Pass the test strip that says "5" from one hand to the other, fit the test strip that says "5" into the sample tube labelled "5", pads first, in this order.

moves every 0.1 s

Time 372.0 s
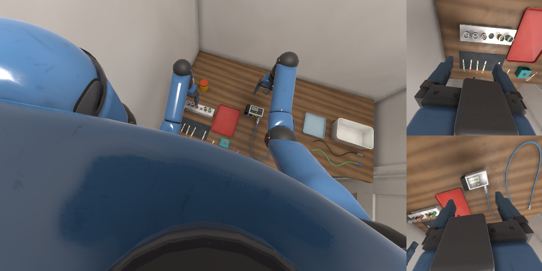C571 R579675366500600500590500456094e563623288 L476681363500600500590500456094e457647289

R500500500500500500460 L500500500500500500460
R498501496500500500460 L502500499500501499460
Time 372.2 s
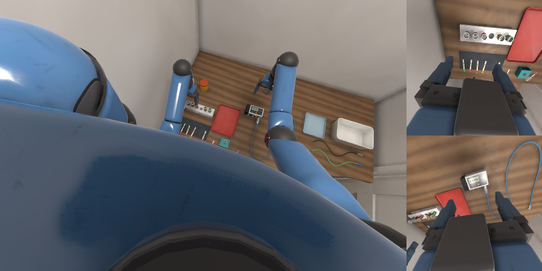C571 R579675366500600500590500456093e563623288 L476681363500600500590500456094e457647289

R495503489500501500460 L505501497499502497460
R490507478500502500460 L511502493497504494500
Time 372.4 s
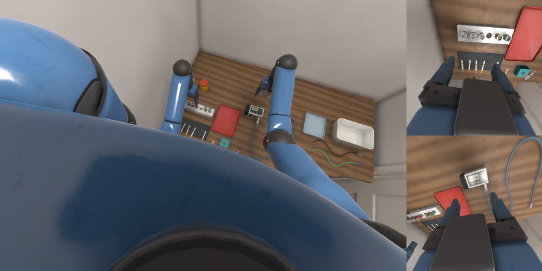C572 R578676362500600500589500455065e562625285 L478681362503600499589496454080e457647289

R485511468500502500465 L518503489496507491460
R482513460500503500500 L523504485495509488460
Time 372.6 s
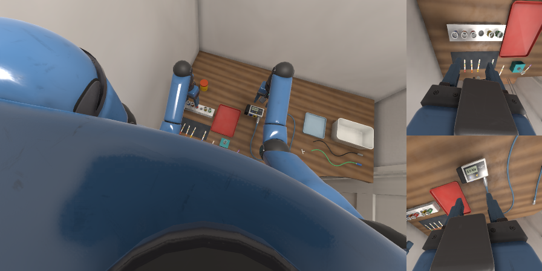C571 R574679354500600500588500453054e560631279 L483682359511599495585488449051e457647288

R481514457500503500500 L526505483494510486460
R480514456500503500500 L527505483493511486500
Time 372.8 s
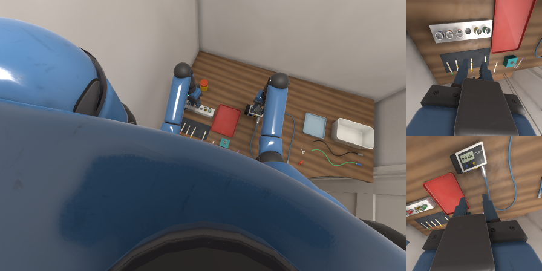C571 R569682345500600501587500451038e558637270 L489683356521597489579476443022e457647288

R480515456499503500500 L527505484493511485500
R480515457499503500500 L527504484493511485500
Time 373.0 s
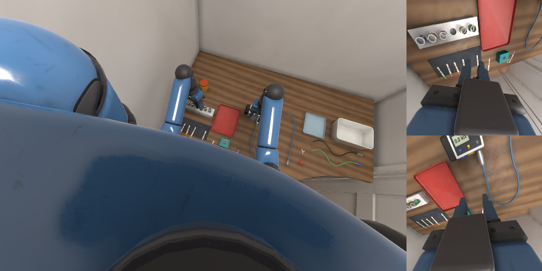C571 R565685335501600500586500449038e555642260 L495685352531593481570465438018e457647288

R480515457500503501500 L527504483493511485500
R480515457500503501500 L527504483494511485500
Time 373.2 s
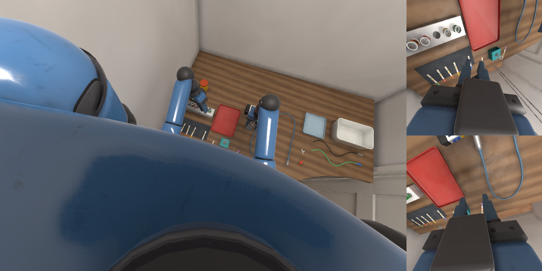C571 R560689325500600501585500447038e553645249 L501685348539588473560454435018e457647287

R480515457499503500500 L527504483494510485500
R480514457499503500500 L526503483493510485500
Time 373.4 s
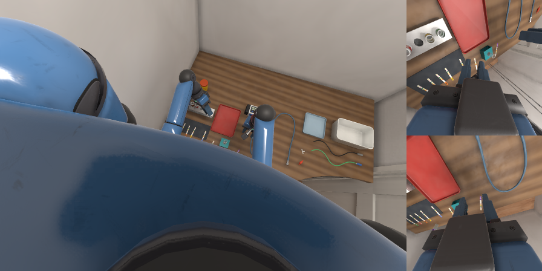C571 R556692316500600500584500445038e551647240 L507686344546582466549444433018e458647288

R480514457500503500500 L526503483493511485500
R481518459500503500500 L526503483494511485500
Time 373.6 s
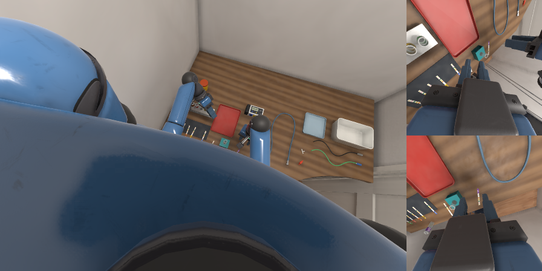C571 R551695306501600501582500443038e550648229 L513687340552574457536436432018e458647289

R483524461499503501500 L525503483494511485500
R487532469499503501500 L524503485494510486500
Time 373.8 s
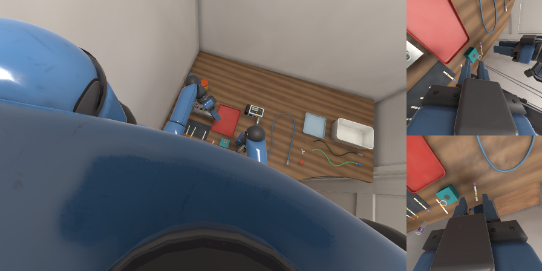C571 R548701298500600500581500441038e551648220 L518688336556566449522429433018e459647290

R491539481500503500500 L522502486494509488500
R495535491500503500500 L516502489495507491500
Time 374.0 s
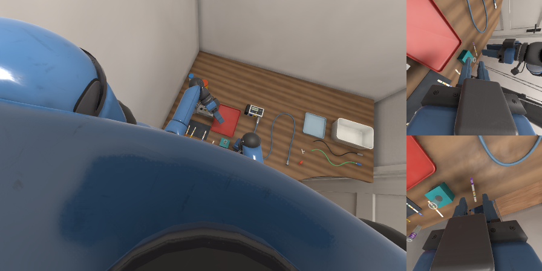C571 R546710295500600500579499439038e551648216 L523688333557559443512425435018e460646292

R499525497 L510501494497504494500
R500513500 L505500497499502496500
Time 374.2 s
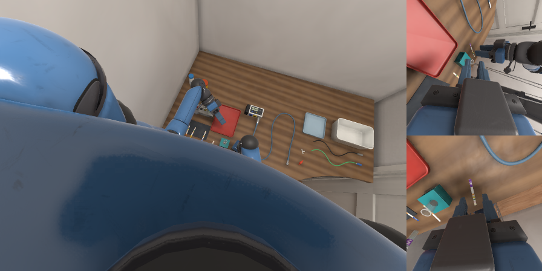C571 R546715294500600500579500438038e551648215 L525688332558555440507423436018e461646293

R500504500
L500500499
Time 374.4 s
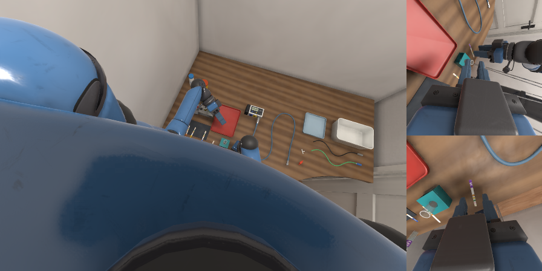C571 R546715294500600500579500438038e551648215 L525688332558555440506423436018e461646293

hold
R500500500500501500496
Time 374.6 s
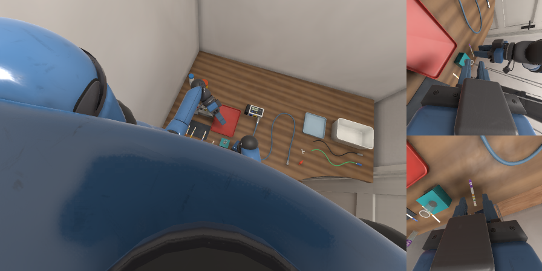C571 R546715294500600500579500438038e551648215 L525689332558555440506423436018e461646294

R499504501
R499510502
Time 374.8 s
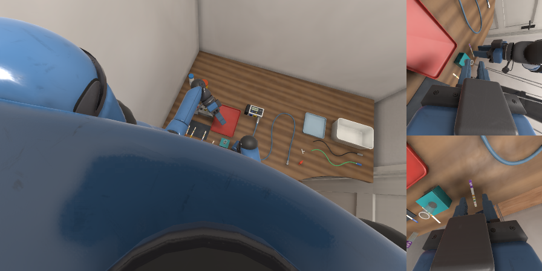C571 R546717294500600500578500438034e551648215 L525689332558555440506423436018e461646293

R499514502
R499516501501500500496
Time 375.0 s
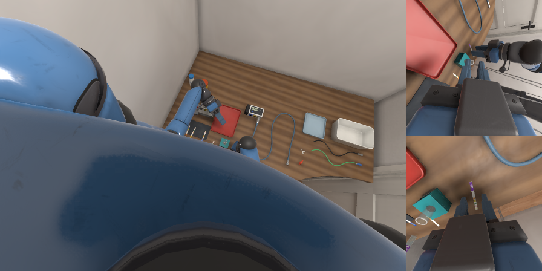C571 R546720295500600500578500438030e551648216 L525689332558555440506423436018e461646293

R499513500
R500508500500500500496
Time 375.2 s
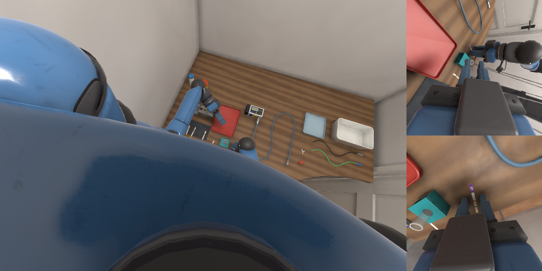C571 R546723295500600500578500438026e551648216 L525689332558555440506423436018e461646293

R500504500
R500501500500500500496
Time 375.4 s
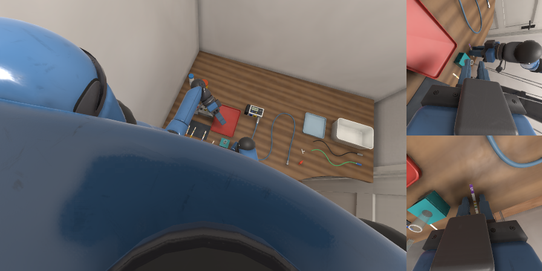C571 R546723295500600500578500438022e551648217 L525689332558555440506423436018e461646294

hold
R500501500500500500496
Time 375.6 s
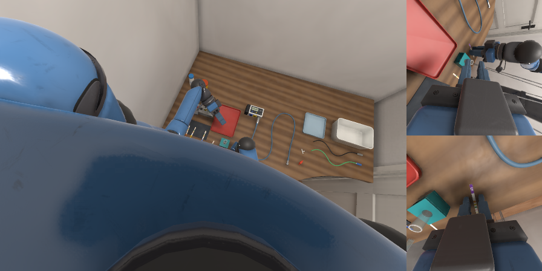C571 R546723295500600500578500438018e551648217 L525689332558555440506423436018e461646293

hold
R500501500500500500496
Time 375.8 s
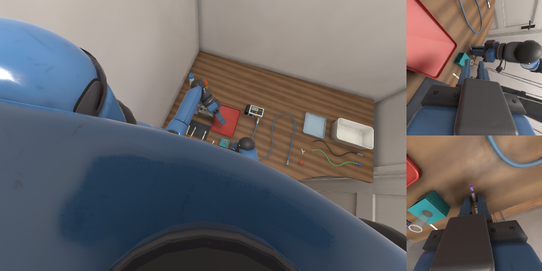C571 R546723295500600500578500438014e551648217 L525689332558555440506423436018e461646293

hold
R500501500500500500496
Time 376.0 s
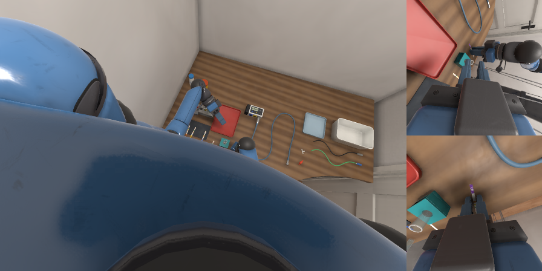C571 R546723295500600500578500438009e551648217 L525689332558555440506423436018e461646293

hold
R500501500500500500497
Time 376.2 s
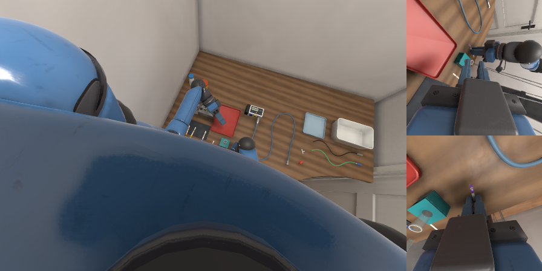C571 R546723295500600500578500438006e551648217 L525689332558555440506423436018e461646293

hold
R500502500500500500497
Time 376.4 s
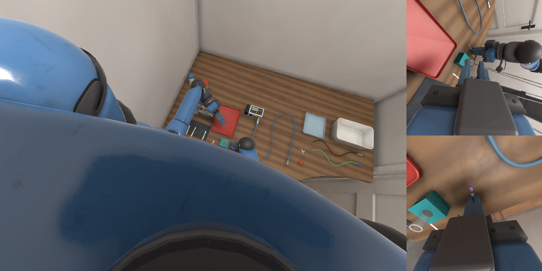C571 R546723295500600500578500438000e551648217 L525689332558555440506423436018e461646294

hold
hold
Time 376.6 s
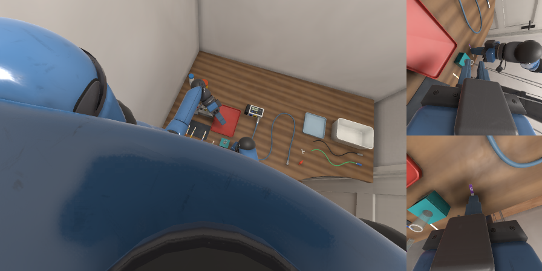C571 R546723295500600500578500438000e551648217 L525689332558555440506423436018e461646294

R500496499500500500528
R500490499
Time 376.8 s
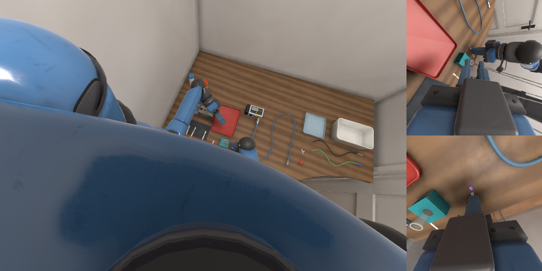C571 R546722295500600500578500438000e551648216 L525689332558555440506423436018e461646293

R500486500
R500487499
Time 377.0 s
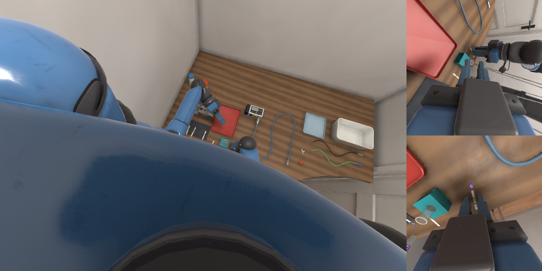C571 R546718295500600500578500438026e551648216 L525689332558555440506423436018e461646293

R500492499
R500498500
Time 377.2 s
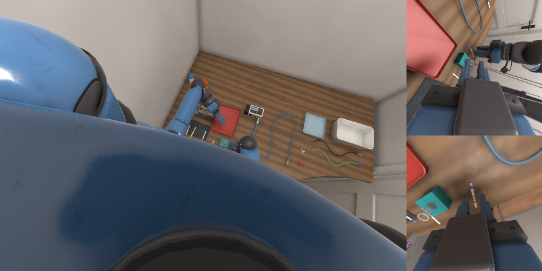C571 R546717294500600500578500438028e551648215 L525689332558555440506423436018e461646294

hold
hold
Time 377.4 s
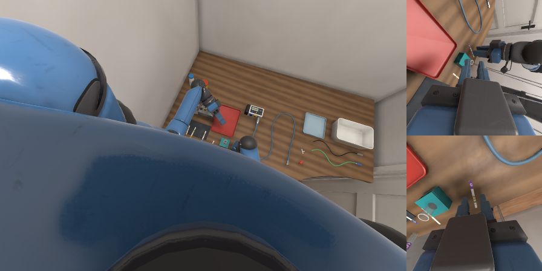C571 R546717295500600500578500438028e551648215 L525689332558555440506423436018e461646293

R500505501500500500496
R499510501
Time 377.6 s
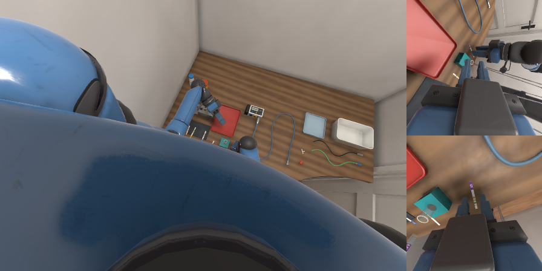C571 R546719295500600500578500438028e551648216 L525689332558555440506423436018e461646293

R499511501
R500511501
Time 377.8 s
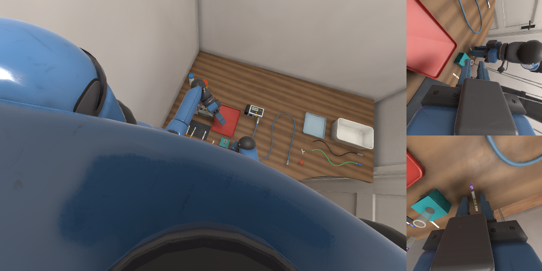C571 R545722295500600500578500438024e551648217 L525689332558555440506423436018e461646293

R500508501
R500505500501499500496
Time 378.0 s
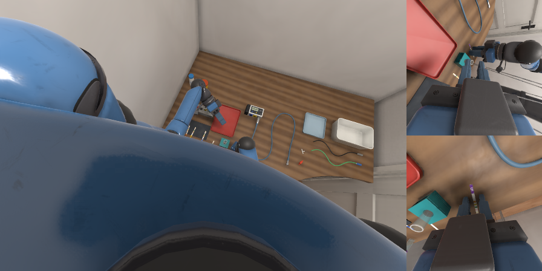C571 R545723295500600500578500438020e551648217 L525689332558555440506423436018e461646293

hold
R500502499500500500496
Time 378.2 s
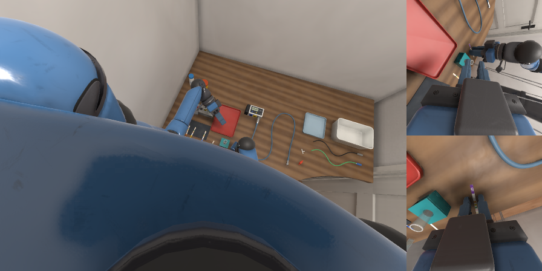C571 R546723295500600501579500438016e551648217 L525689332558555440506423436018e461646294

hold
R500502500500500500496
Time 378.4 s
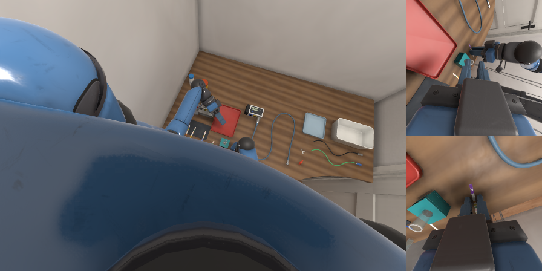C571 R545723295500600500579500438012e551648217 L525689332558555440506423436018e461646294

hold
R500502500500500500497
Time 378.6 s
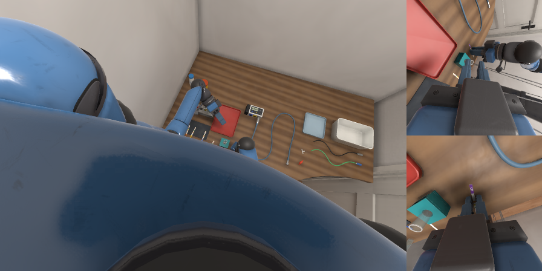C571 R545723295500600500579500438008e551648217 L525689332558555440506423436018e461646294

hold
R500502501500500500497
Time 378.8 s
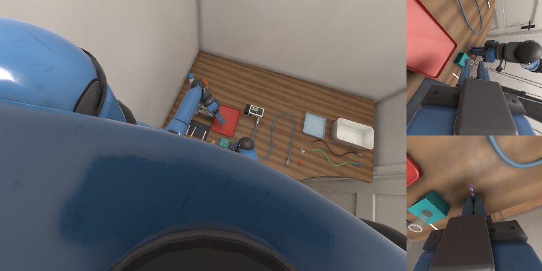C571 R545723295500600500579500438006e551648217 L525689332558555440506423436018e461646294

hold
hold
hold
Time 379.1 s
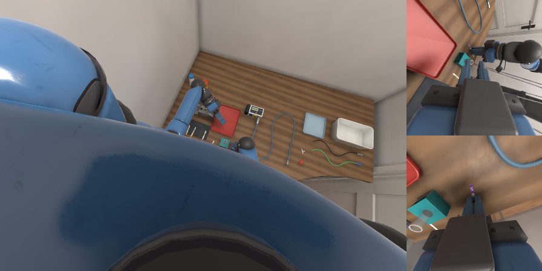C571 R545723295500600500579500438006e551648217 L525689332558555440506423436018e461646294

R500501500507500495500
R500500500513500490506
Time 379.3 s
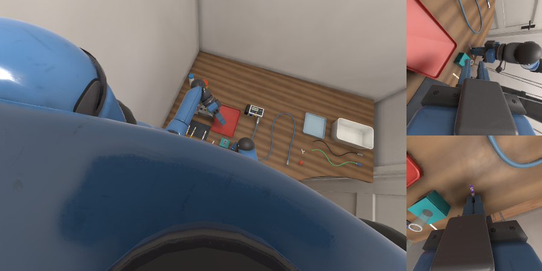C571 R545723295503600504579500438006e552648215 L525689332558555440506423436018e461646293

R500499500515500489500
R500499499516500489500
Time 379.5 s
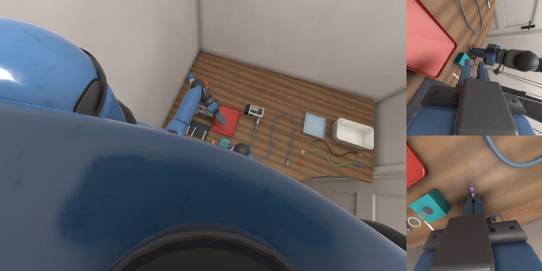C571 R545722295512598515579500438006e554647210 L525689332558555440506423436018e461646293

R500499499516500488500
R500499499514500489500
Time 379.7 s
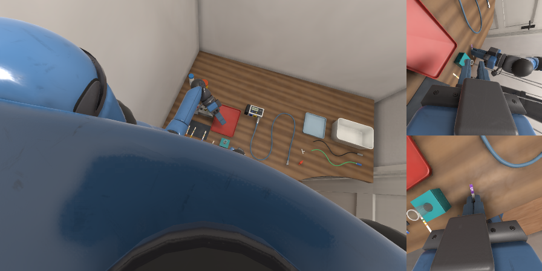C571 R545722295521594527579500438006e557646206 L525688332558555440506423436018e461646294

R500497499508500494500
R500494499502500498500
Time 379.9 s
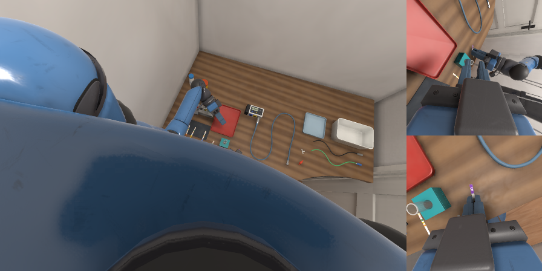C571 R545721295526591534579501438006e559645204 L525689332558555440506423436018e461646294

R500488501501498499500
R500482501501496498500 L501499499499501499500
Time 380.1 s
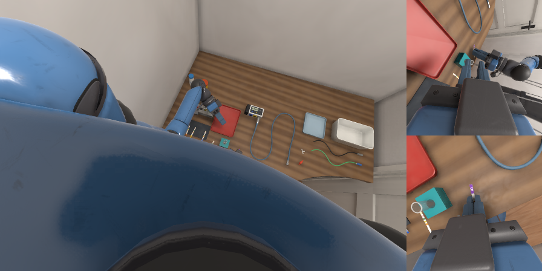C571 R545719295526590535580500439006e560645203 L525689332558555440506423436018e461646293

R499470502501491497500 L502498498
R498460506501486495500 L503498498500501499500
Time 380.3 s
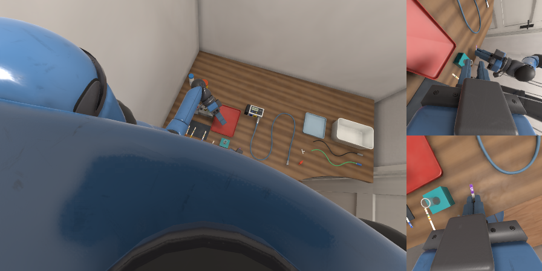C571 R545713295525589537583499445006e561644201 L525688331558554439505423437018e462646294

R495464512502482494500 L504498498499502498500
R493473517503478493500 L504498498499502498500
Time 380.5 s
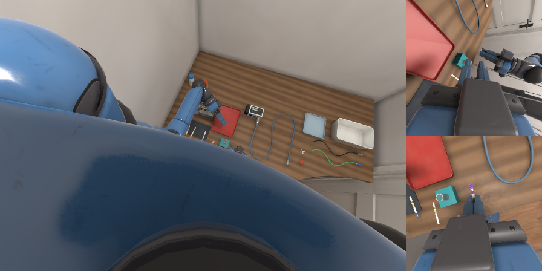C571 R544704298524588541590496456006e561644201 L526688331558553438503422437018e462646295

R491482522503476492500 L505498497499502497500
R490488523503476492500 L505497497498502497500
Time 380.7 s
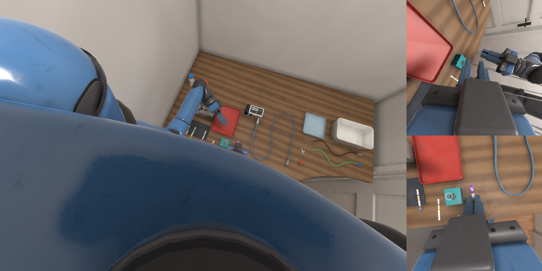C571 R542700303521585548596491474006e561644201 L527687330558551437500422438018e462645295

R490490523503477492500 L505496497498502497500
R490490523503477492500 L505497497499502497500
